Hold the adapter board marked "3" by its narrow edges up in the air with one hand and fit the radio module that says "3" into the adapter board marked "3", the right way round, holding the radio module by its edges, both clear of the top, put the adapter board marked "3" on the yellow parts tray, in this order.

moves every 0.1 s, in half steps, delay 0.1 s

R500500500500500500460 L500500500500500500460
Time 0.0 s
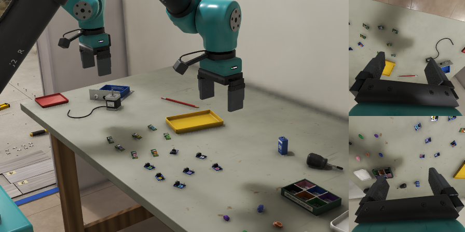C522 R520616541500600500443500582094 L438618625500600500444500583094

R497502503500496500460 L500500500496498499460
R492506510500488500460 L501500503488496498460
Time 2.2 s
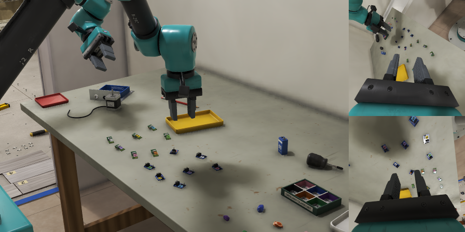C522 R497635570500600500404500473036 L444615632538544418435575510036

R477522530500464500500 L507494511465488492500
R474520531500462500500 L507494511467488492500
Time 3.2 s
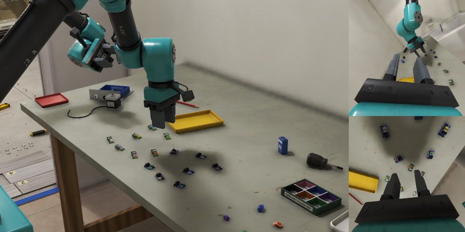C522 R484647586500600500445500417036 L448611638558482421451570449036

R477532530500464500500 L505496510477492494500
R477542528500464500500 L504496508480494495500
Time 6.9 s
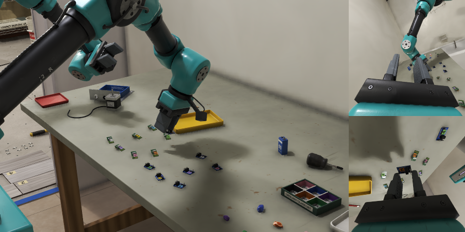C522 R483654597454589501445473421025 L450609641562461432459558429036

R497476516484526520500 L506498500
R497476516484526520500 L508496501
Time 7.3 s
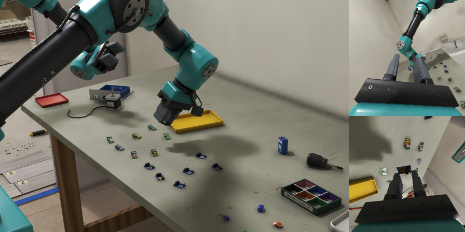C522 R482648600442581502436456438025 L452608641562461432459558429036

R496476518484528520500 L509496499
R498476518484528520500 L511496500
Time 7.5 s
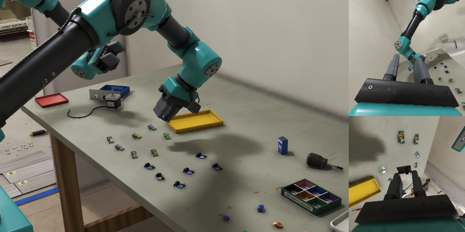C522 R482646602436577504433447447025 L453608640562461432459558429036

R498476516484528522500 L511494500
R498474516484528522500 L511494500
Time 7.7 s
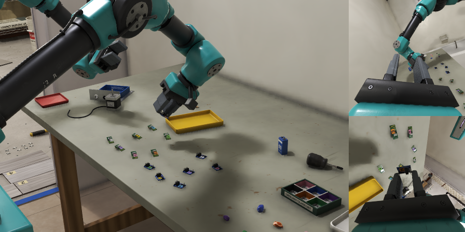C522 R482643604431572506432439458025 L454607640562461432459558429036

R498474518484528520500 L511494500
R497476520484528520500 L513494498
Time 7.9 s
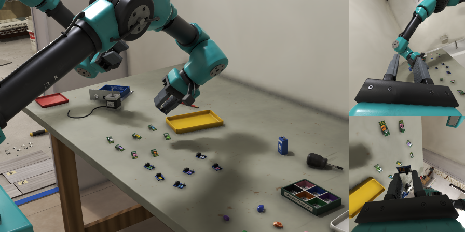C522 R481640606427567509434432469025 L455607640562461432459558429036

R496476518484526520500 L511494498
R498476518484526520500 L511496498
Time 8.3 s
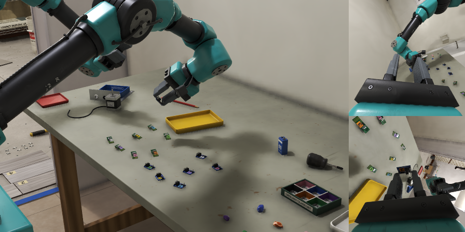C522 R481635610420558517441420491025 L458606640562461432459558429036

R500474519484528520500 L511494500
R500474519484528520500 L513494498
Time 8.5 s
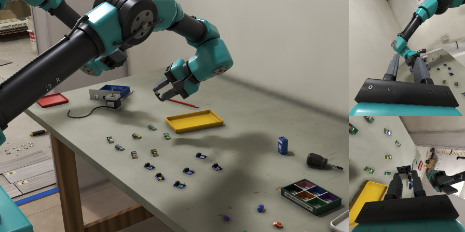C522 R481632612418553522446416502025 L459605640562461432459558429036

R500474519484528520500 L513494498
R500476519484528520500 L511494498
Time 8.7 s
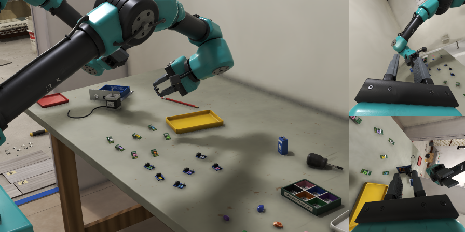C522 R481629614417548528454412513025 L460604640562461432459558429036

R500476519486528521500 L511494500
R500476519486528521500 L511494500
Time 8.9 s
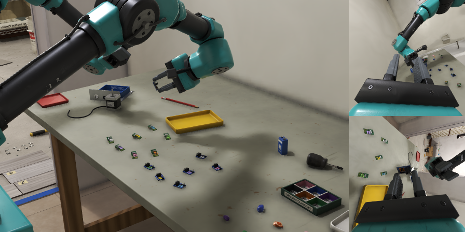C522 R481626617417544534462410522025 L462604639562461432459558429036

R500474519484528520500 L511496500
R502476520484528520500 L511496500
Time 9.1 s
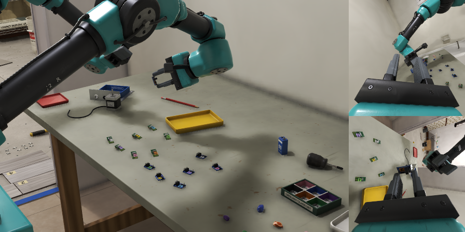C522 R480624619417539540472409531025 L463603639562461432459558429036

R502474520484528520500 L511494500
R502476520484528520500 L511494500
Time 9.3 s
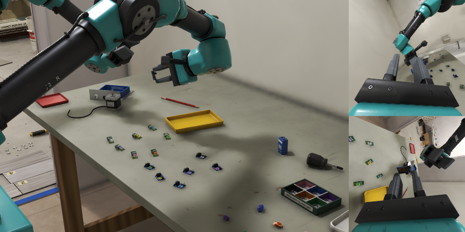C522 R481621621419536547483410539025 L464603639562461432459558429036

R502476520485528518500 L509496499
R502476520485528518500 L507498498
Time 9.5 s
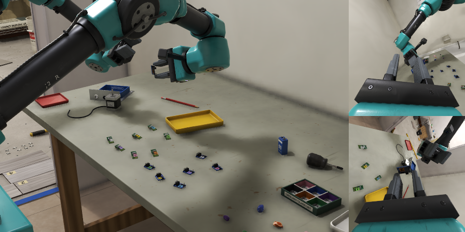C522 R481618623422533553494411546025 L465602639562461432459558429036

R502476520484528520500 L507498498
R502478518484528520500 L506498500
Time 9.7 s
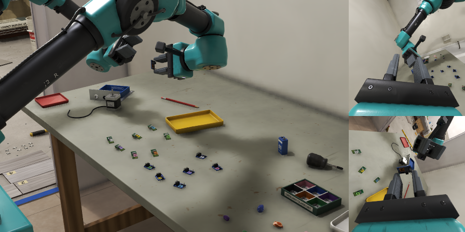C522 R481616625426531559505414551025 L466602639562461432459558429036

R502476518484528520500 L504498499
R502474520484528520500 L503498499
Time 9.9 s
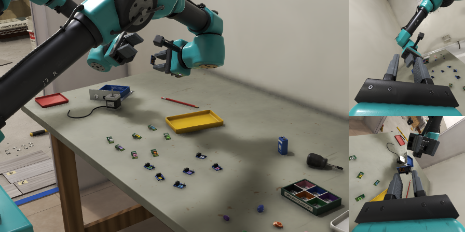C522 R481613627430529565517418555025 L467601639562461432459558429036

R501478522484528520500 L504498499
R499478521484528520500
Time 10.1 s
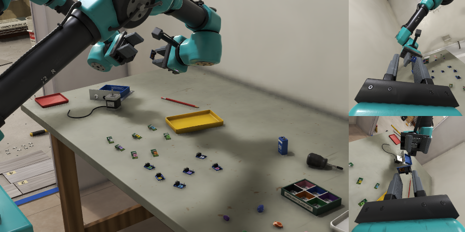C522 R481611630435528570529424557025 L467601639562461432459558429036

R496478524485526518500 L503498499
R489480530486524516500 L503498499
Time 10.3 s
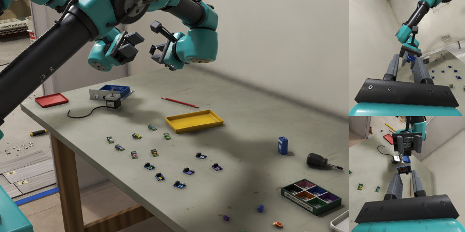C522 R481608632440528575541430558025 L467601639562461432459558429036

R482488534492516512500 L504498499
R474498531496508505500 L504498501
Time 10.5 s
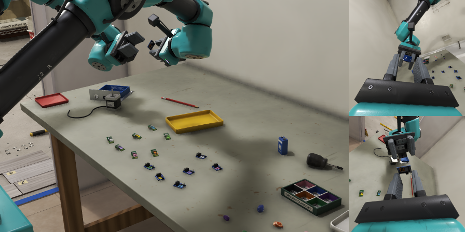C522 R480606635445528578549435558025 L467601639562461432459558429036

R481502519
hold
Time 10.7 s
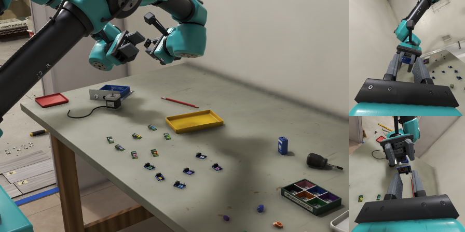C522 R477606639446528579551436558025 L468601639562461432459558429036

R500500500
hold
R500500500 L500500500
hold
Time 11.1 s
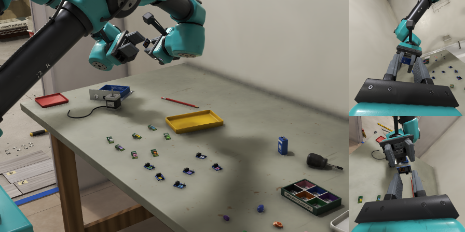C522 R477606639446528579551436558025 L468601639562461432459558429036

hold
L509496493500502500500
L516494484
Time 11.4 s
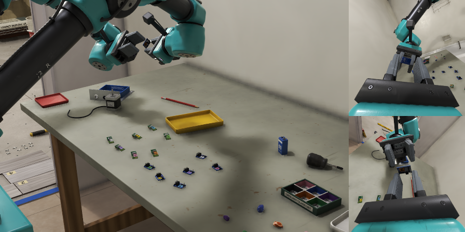C522 R477606639446528579551436558025 L468601639562461432459558429036

L519492481501504498500
L517492483
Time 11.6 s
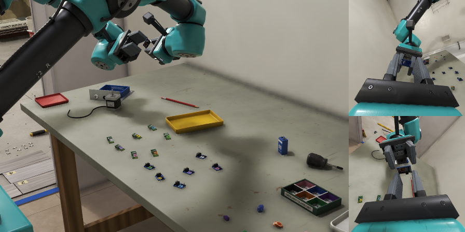C522 R477606639446528579551436558025 L470600637561461431459558430036

L514494486
L510494491
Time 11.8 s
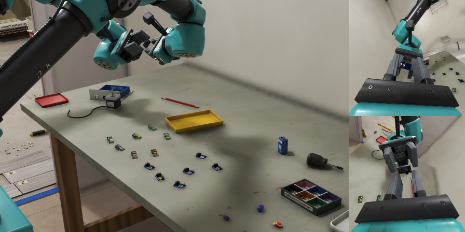C522 R477606639446528579551436558025 L472599635560460431458558430036

L506498496
hold
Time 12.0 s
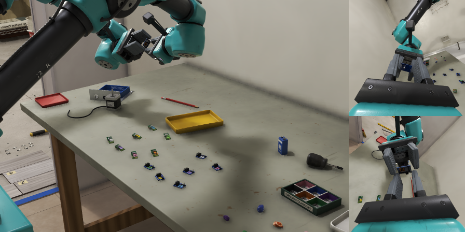C522 R477606639446528579551436558025 L473598634560460431458558430036

hold
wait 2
L500500500500500500464
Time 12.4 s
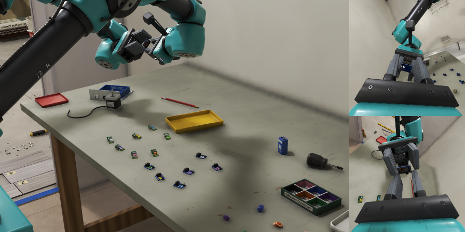C522 R477606639446528579551436558025 L473598634560460431458558430036

hold
hold
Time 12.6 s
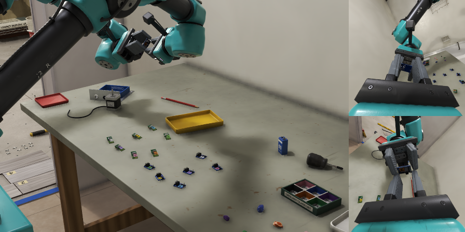C522 R477606639446528579551436558025 L473598634560460431458558430027

hold
hold
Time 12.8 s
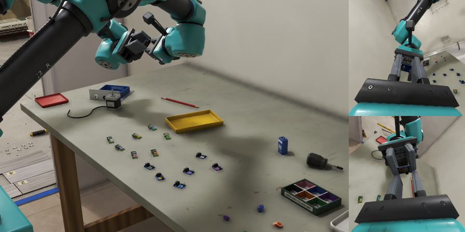C522 R477606639446528579551436558025 L473598634560461431458558430025

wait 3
R500500500500500500510
R500500500500500500508
hold
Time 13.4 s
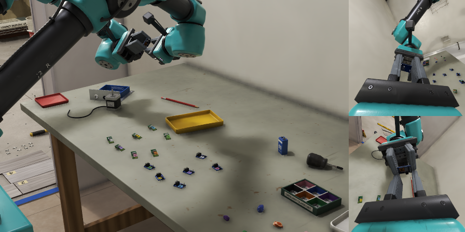C522 R477606639446528579551436558029 L473598634560461431458558430025

hold
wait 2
R517504489
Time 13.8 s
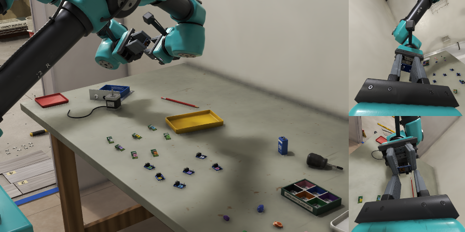C522 R477606639446528579551436558033 L473598634560460431458558430025

R531512477
R532524465490506499500
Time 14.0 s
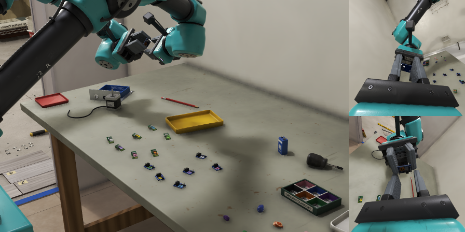C522 R478607638446528579551436558033 L473598634560460431458558430025

R520532456479514499500
R508536452473518499500
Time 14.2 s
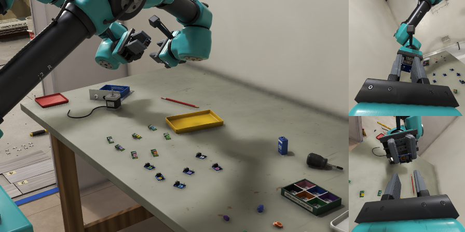C522 R482609634448531579552438558033 L473598634560460431458558430025

R504542453471520498500
R499540455471520498500
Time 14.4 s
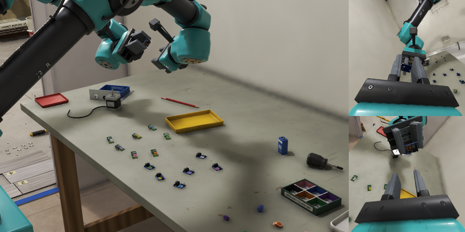C522 R483613629453539579556444561033 L473598634560460431458558430025

R498540453468520499492
R498540453468520499500
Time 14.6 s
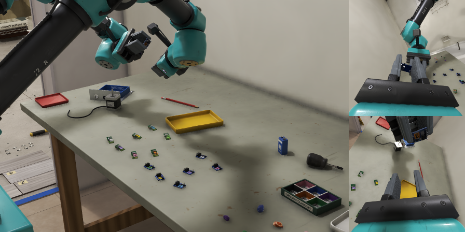C522 R483618624459547578560450562033 L473598634560460431458558430025

R499538455469520498500
R498540453469520498500
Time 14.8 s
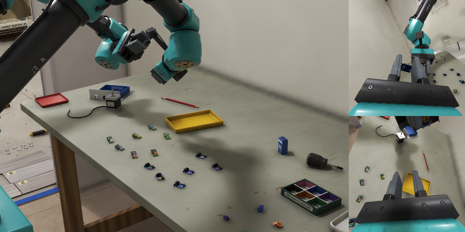C522 R483622619465556575565457563025 L473598634560460431458558430025

R498538453471520498500
R498540453469520498500
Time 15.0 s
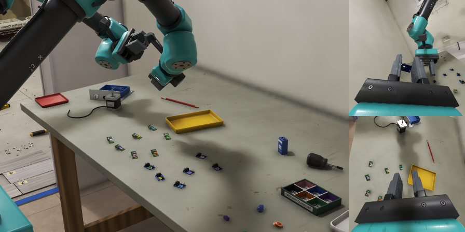C522 R482626614471565570569464562025 L473598634560460431458558430025

R498538453468520499500
R498538453468520499500
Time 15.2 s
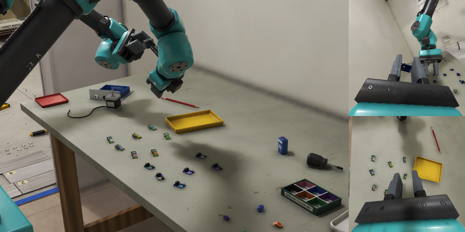C522 R482631608476572565574470560025 L473598634560460431458558430025

R498538453469520498500
R496538452469520498500
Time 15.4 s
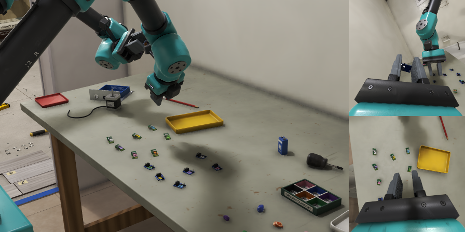C522 R482635603481580557578477558025 L473598634560460431458558430025

R498538451469520498500
R497540450469520498500
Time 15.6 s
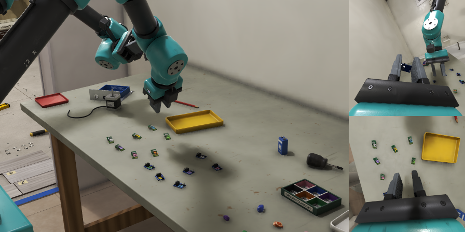C522 R482639598485586549582483554025 L473598634560460431458558430025

R497538450469520498500
R497538450469520498500
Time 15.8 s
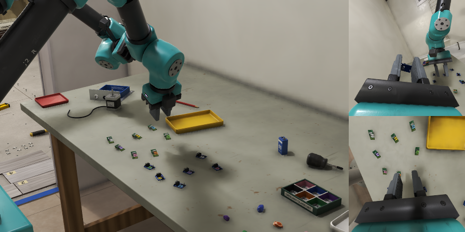C522 R482643592489591540586488550025 L473598634560460431458558430025

R496540452471520498500
R497546450471520498500
